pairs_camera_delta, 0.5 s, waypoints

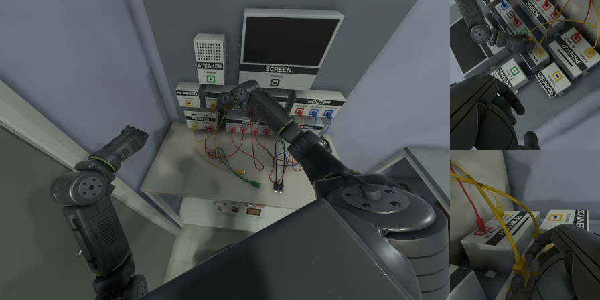R 1 -208 738, 7 -2 100, -100 0 7, 6, tips 18 26 91, 17 51 91, 5 38 52, -8 36 47, -19 35 42. L -294 -50 466, -46 -58 67, -88 37 -29, 14, tips 14 -21 90, 14 -58 91, 5 -37 62, -8 -34 55, -18 -33 50. Base. Head -25 52. Camera 1516, 0 -61 -79

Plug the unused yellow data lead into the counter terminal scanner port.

R: position x=-2 y=+14 z=-6 rotation rx=-6.3 ry=-0.4 rz=+4.0 grip=+7 thumb thumb_x=+0 thumb_y=-5 thumb_z=+0 index index_x=-3 index_y=+4 index_z=+0 middle middle_x=+0 middle_y=+0 middle_z=-1 ring ring_x=+0 ring_y=+0 ring_z=+0 little little_x=+0 little_y=+0 little_z=+1 | L: position x=+0 y=-1 z=+1 rotation rx=+0.1 ry=+0.0 rz=+0.0 grip=+1 thumb thumb_x=+0 thumb_y=+0 thumb_z=+0 index index_x=+0 index_y=+0 index_z=+0 middle middle_x=+0 middle_y=+0 middle_z=+0 ring ring_x=+0 ring_y=-1 ring_z=-1 little little_x=+0 little_y=+0 little_z=+0 | base forward=+0 left=+0 turn_left=+0.0
